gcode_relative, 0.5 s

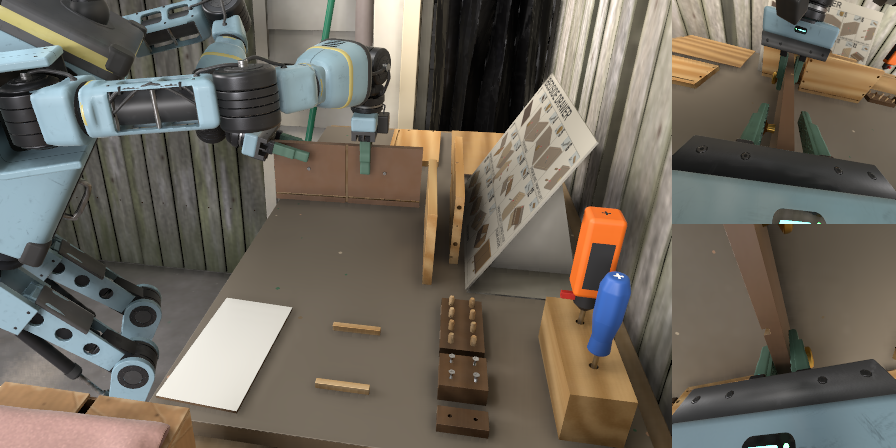R 642 -142 110, 1 1 -100, 37 93 1, 15. L 524 -96 135, 90 -35 -26, -36 -93 -1, 42. Base. Camera 345 -1211 551, 19 87 -46, 98 -21 0

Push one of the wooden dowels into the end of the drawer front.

T1 G91 G1 X0.0 Y0.0 Z0.0 A-0.2 B0.1 C0.1 S39.9
T2 G91 G1 X0.0 Y0.0 Z0.0 A0.0 B0.0 C0.0 S5.2
